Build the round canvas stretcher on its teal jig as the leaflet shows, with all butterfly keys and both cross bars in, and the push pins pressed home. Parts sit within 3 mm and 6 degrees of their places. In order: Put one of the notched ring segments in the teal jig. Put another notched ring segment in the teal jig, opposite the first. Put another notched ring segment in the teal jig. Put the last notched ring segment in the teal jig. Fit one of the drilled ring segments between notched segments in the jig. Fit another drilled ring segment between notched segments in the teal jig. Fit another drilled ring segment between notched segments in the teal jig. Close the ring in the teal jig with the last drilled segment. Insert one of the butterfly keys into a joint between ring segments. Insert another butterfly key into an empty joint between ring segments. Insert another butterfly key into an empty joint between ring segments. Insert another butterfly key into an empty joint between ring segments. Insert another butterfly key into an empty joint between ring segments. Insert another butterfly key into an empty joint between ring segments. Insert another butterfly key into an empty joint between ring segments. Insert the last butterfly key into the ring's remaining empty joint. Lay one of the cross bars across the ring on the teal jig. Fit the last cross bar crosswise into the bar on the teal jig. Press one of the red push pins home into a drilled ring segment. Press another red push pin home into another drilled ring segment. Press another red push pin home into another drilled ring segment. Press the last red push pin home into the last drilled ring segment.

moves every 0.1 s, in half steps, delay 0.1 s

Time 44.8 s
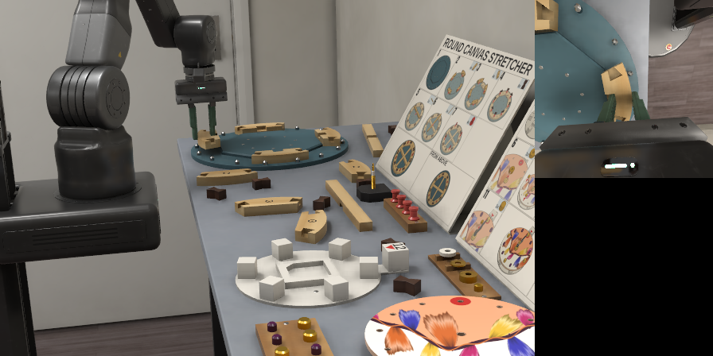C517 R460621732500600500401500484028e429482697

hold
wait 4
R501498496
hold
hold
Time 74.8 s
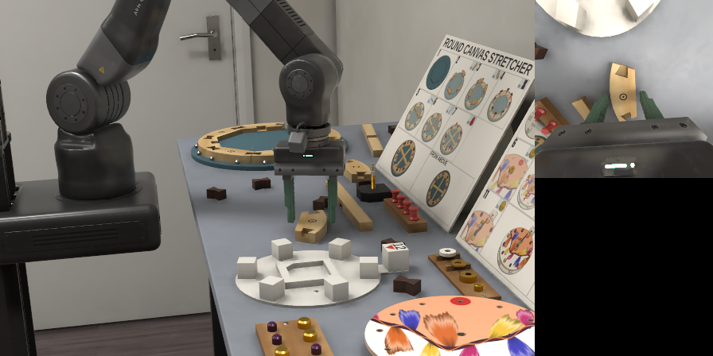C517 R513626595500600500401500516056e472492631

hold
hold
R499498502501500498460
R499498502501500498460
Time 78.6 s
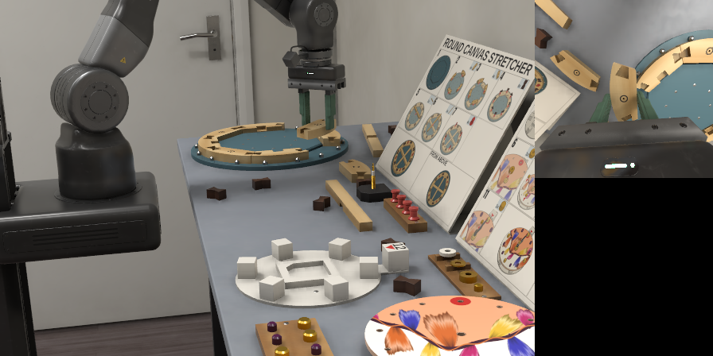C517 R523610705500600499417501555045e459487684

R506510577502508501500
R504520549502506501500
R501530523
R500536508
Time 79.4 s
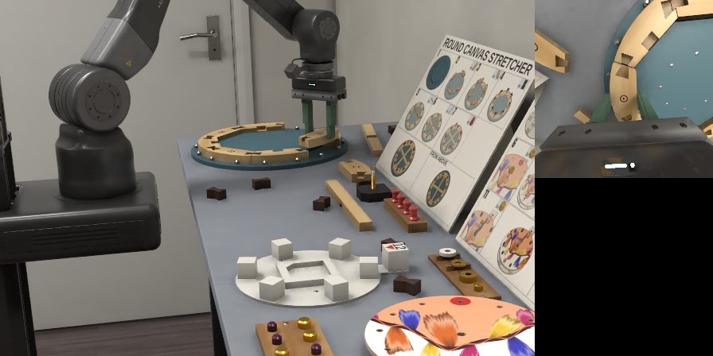C517 R524619718500600500419500559045e465493694

hold
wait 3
R499498496
hold
hold
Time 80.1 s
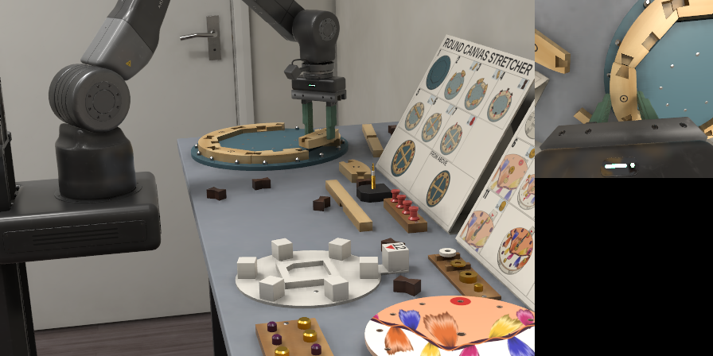C517 R524619717500600500419500559045e465493693

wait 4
R501500498
R501502496
R501506496
R499508498
R498508499
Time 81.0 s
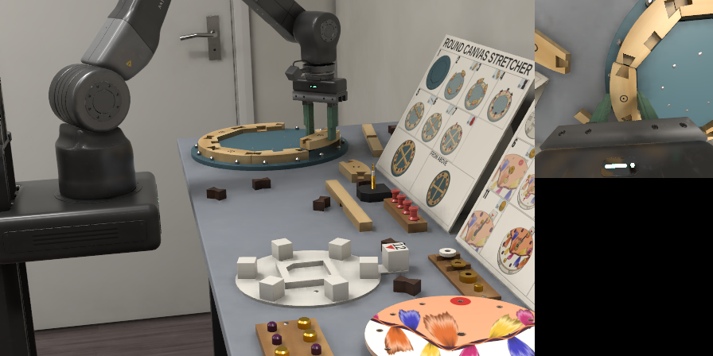C517 R524620717500600500419500559045e466494694

R496510499
R496512499
R498512499
R498510499
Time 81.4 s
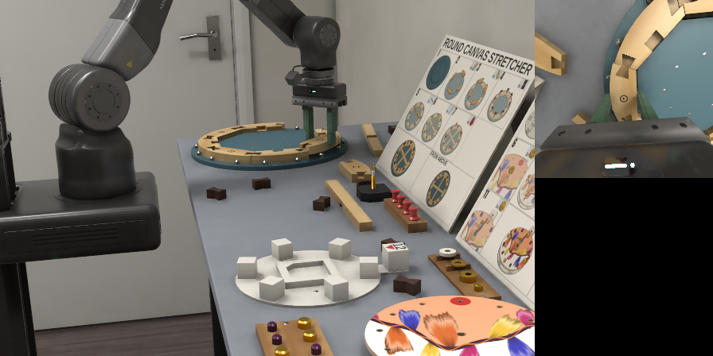C517 R524623717500600500419500559045e467495695

R498510499
hold
hold
R498500499501502498510
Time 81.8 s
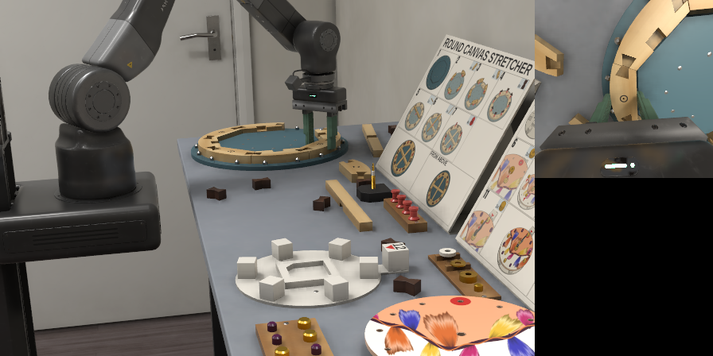C517 R524625717500600500419500559045e468496696

R499500498501502498508
hold
hold
hold
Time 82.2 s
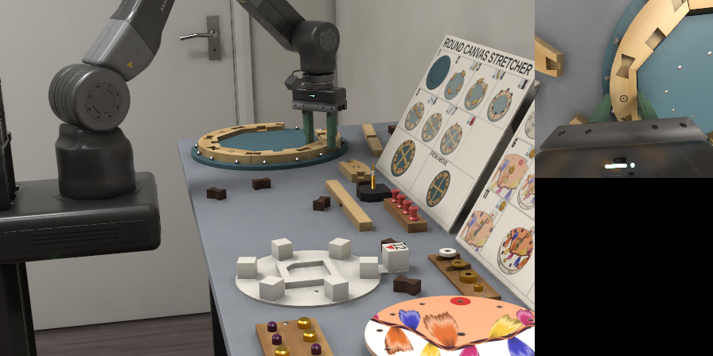C517 R524625717500600500419500559048e468496696

R498498499
hold
hold
hold
R499482498
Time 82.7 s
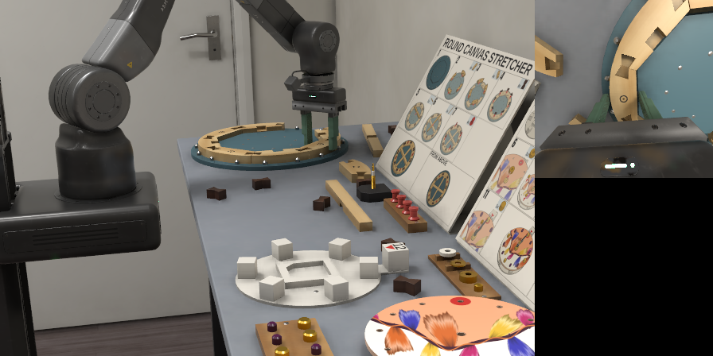C517 R524625718500600500420500559053e468496696

R499462498500498500500
R500444494500496500500
R502438486500494500503
R510456465500482500500
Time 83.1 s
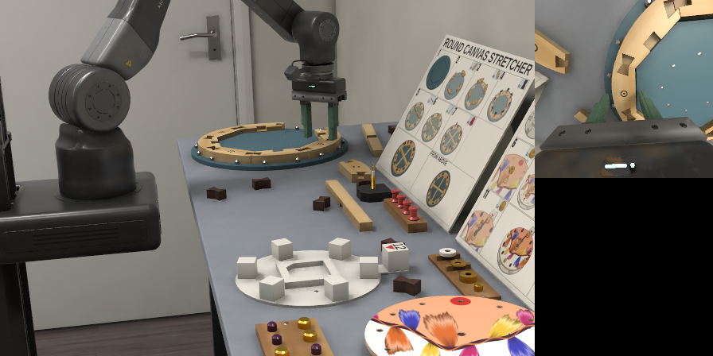C517 R524618717500600500419500558053e464492693

R519482443500468500500
R527496424500458500500
R530498411500452500500
R532498405500448500500
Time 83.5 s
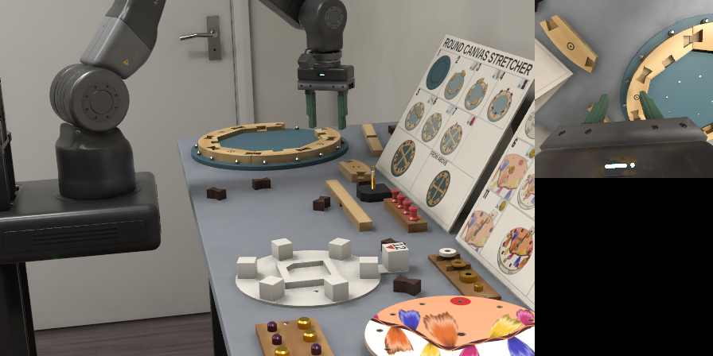C517 R529612703500600500406500534056e465489683

R532498405500446500500
R530500411498448499500
R528502421498454499500
R519514443498468499500
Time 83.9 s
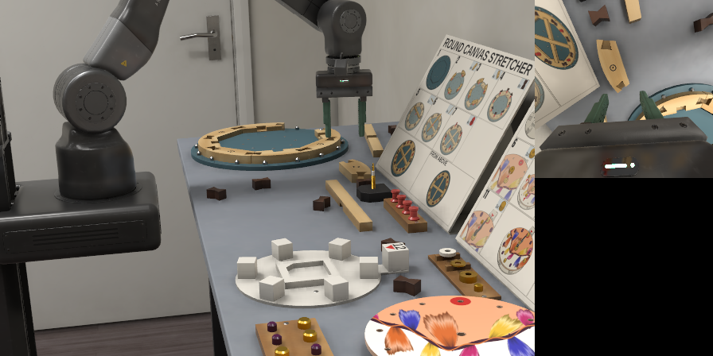C517 R536612686500600501400500500056e469490677

R511526464498480499500
R505534483500490500500
R502536494
R498528499
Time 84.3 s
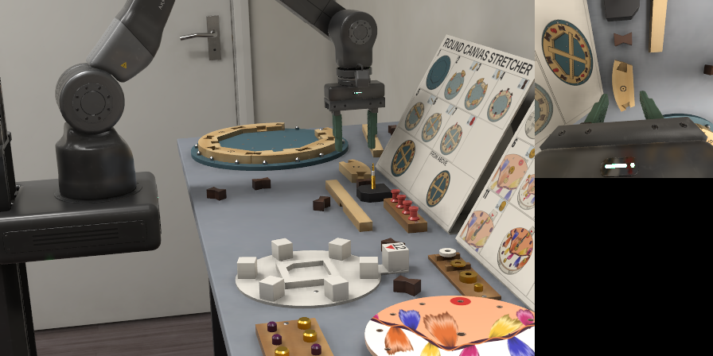C517 R539617677500600500402500482056e474493674

R498514501
hold
R498502499
R498500499
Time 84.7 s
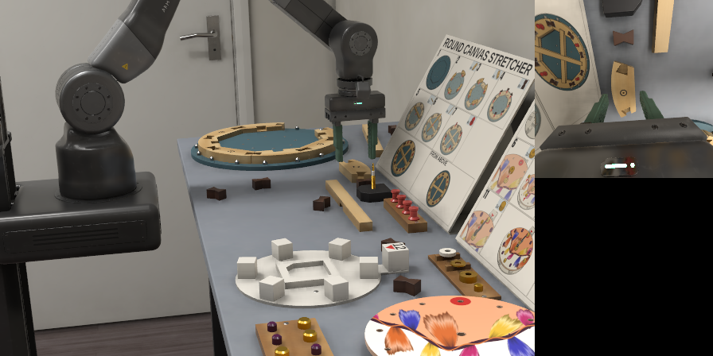C517 R539622677500600500402500482056e477495674

hold
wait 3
R498500501
hold
hold
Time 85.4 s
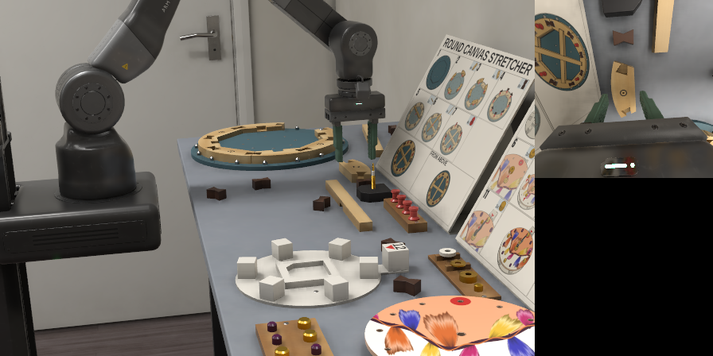C517 R539622677500600500402500482056e477495674

hold
R499506498500498500500
R499514498
R498520499
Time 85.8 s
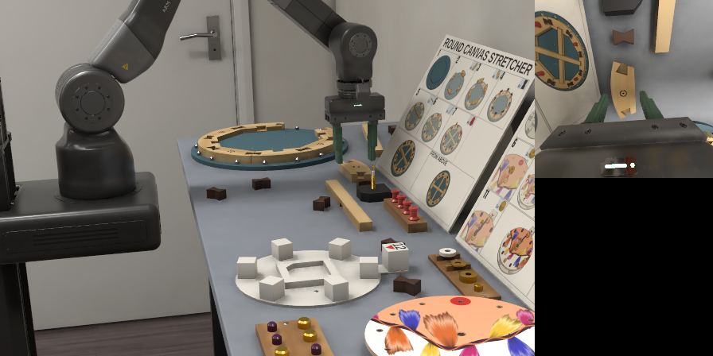C517 R539623677500600500402500481056e477495675

R498522499
R498516499
R498508499
R498502499
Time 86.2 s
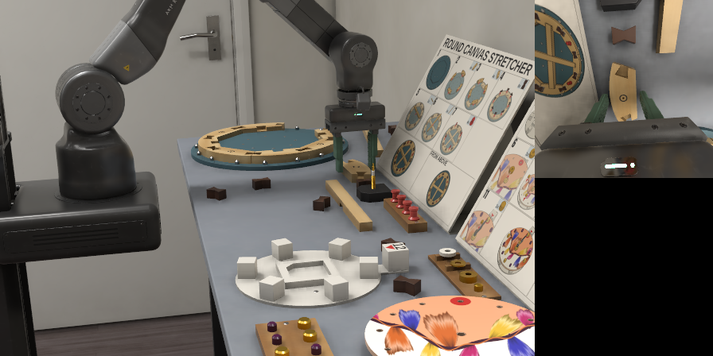C517 R539627677500600500402500481056e480497675

hold
R500498500501500498460
R500498500501500498460
R498498499500500500460
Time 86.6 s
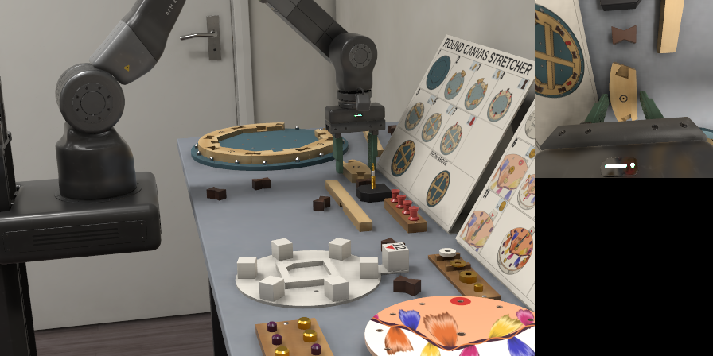C517 R539627677500600500402500481056e480497675

hold
hold
R498500499500500500490
R498500499500500500490
R498500499500500500490
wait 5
R498482499
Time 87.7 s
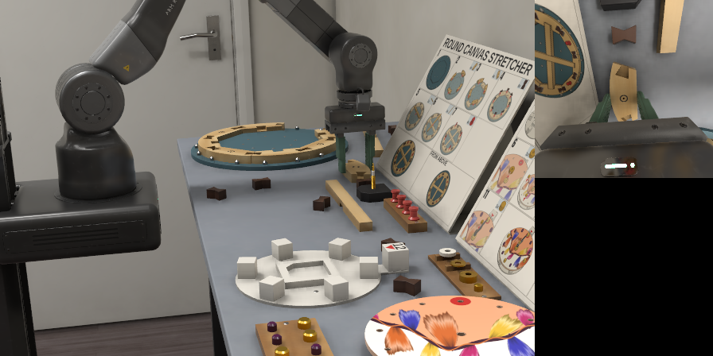C517 R539627677500600500402500481045e480497675

R498460499
R497432503
R495416509500498500500
R489434530500492500500
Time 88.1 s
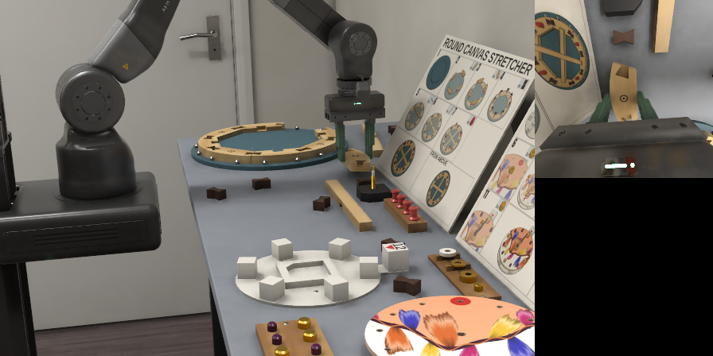C517 R539619677500600500402500481045e475493674

R484466554500486500500
R480486575500482500500
R475494591500478500500
R473498598500476500500
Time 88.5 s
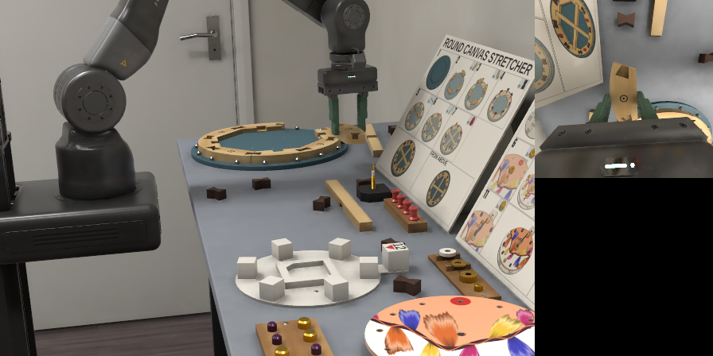C517 R536610688500600500404500472045e468489677

R472500600500476500500
R473500598502476501500
R471498598502476501500
R473498598502476501500
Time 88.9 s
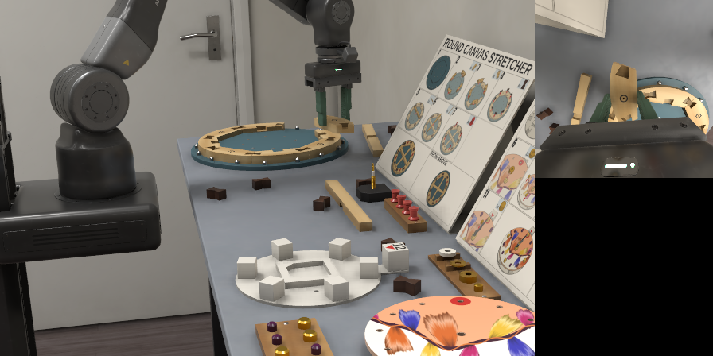C517 R530610710500600499411500455045e464490687

R473500598500474500500
R473498598500474500500
R471498598502476501500
R471498598502476501500
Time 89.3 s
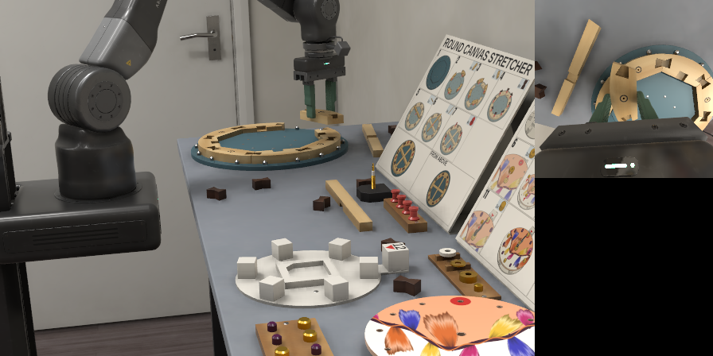C517 R524610736500600499423499436045e461494701

R471498598502476499500
R472498594502478499500
R475500584500480500500
R481512563500484500500
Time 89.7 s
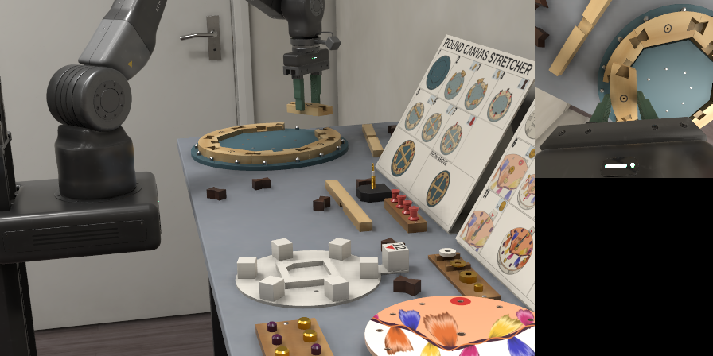C517 R519610755500600500434500425045e459498709

R488522540502488501500
R494530519
R497534503
R499526498
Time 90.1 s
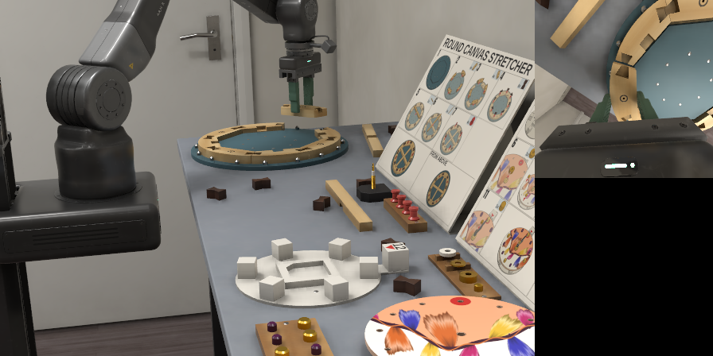C517 R516616766500600500441500419045e459503716

R499516498
hold
hold
hold
